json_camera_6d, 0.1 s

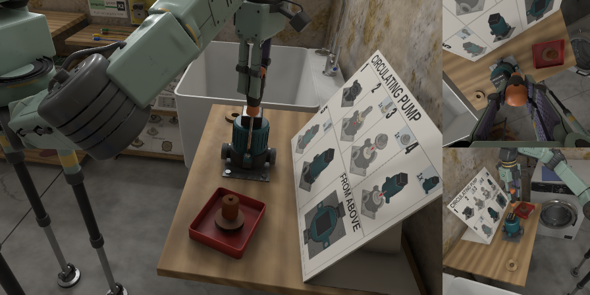R 65 -124 621, -3 80 60, -59 47 -65, 31. Base. Camera 511, 2 -80 -60
{"arm": {"position": [0.065, -0.124, 0.621], "rotation": [0.804, 0.372, -0.463, -0.594, 0.468, -0.655], "gripper": 0.031}, "base": [0.000, 0.000, 0.000]}

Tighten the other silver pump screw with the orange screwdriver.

{"arm": {"position": [0.064, -0.124, 0.621], "rotation": [0.992, 0.094, -0.080, -0.121, 0.589, -0.799], "gripper": 0.022}, "base": [0.000, 0.000, 0.000]}
